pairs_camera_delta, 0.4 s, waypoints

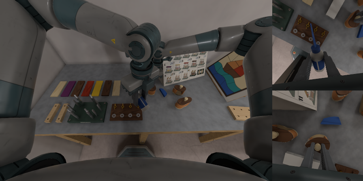R 117 -46 669, 0 62 79, 20 77 -61, 20. L 16 47 421, 0 62 79, 79 -49 38, 37. Base. Head 0 52. Camera 579, 0 -62 -79

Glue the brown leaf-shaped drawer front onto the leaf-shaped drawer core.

R: position x=+0 y=+0 z=+0 grip=-20 | L: position x=+0 y=+0 z=+0 grip=-10 | base forward=+0 left=+0 turn_left=+0.0
